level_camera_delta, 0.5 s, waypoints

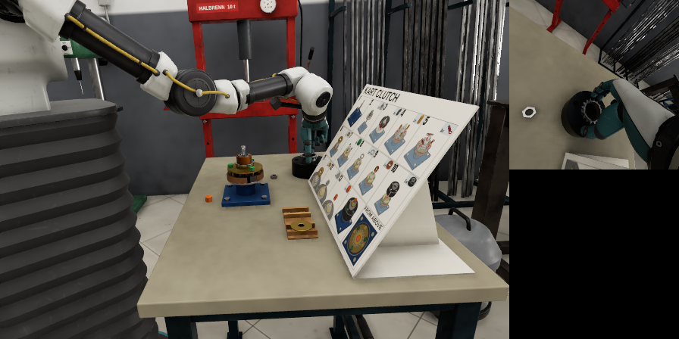R 150 277 915, 0 100 0, 18 0 98, 66, tips 15 6 125, 24 87 126, 6 87 125, -10 40 66, -22 39 59. Base. Camera 1185, -2 32 95, 100 5 0

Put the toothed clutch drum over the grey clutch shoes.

R500501500500500500487t500507500i500496500m500491500r500500500l500500500 B500500500
